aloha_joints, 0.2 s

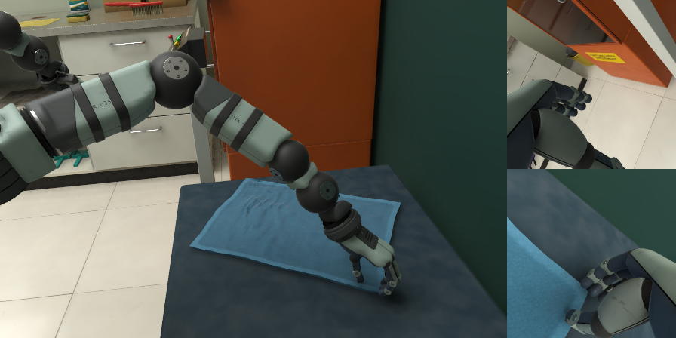R joints 109 36 -54 77 -12 -6 58, 305 -734 23, 0 0 -100, -8 -100 0, 28, tips 12 19 104, 18 59 105, 3 60 105, -10 60 102. L joints 137 -4 69 101 66 -6 15, 465 -59 227, 0 0 -100, -100 0 0, 81, tips 13 10 103, 18 -89 104, 3 -89 105, -11 -90 102. Torso joints 517. Camera -308 -758 581, 82 31 -48, 32 -94 -7
[2.390, -0.076, 1.197, 1.763, 1.159, -0.096, 0.256, 1.00, 0.013, 0.010, 0.103, 0.018, -0.089, 0.104, 0.003, -0.089, 0.105, -0.011, -0.090, 0.102, 1.894, 0.624, -0.940, 1.348, -0.211, -0.102, 1.010, 0.35, 0.012, 0.019, 0.104, 0.018, 0.059, 0.105, 0.003, 0.060, 0.105, -0.010, 0.060, 0.102, 0.517]

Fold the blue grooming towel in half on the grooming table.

[2.389, -0.076, 1.196, 1.763, 1.159, -0.097, 0.256, 1.00, 0.013, 0.010, 0.103, 0.018, -0.089, 0.104, 0.003, -0.089, 0.105, -0.011, -0.090, 0.102, 1.869, 0.635, -0.917, 1.338, -0.201, -0.089, 1.015, 0.35, 0.012, 0.019, 0.104, 0.018, 0.060, 0.105, 0.003, 0.060, 0.105, -0.010, 0.060, 0.102, 0.517]
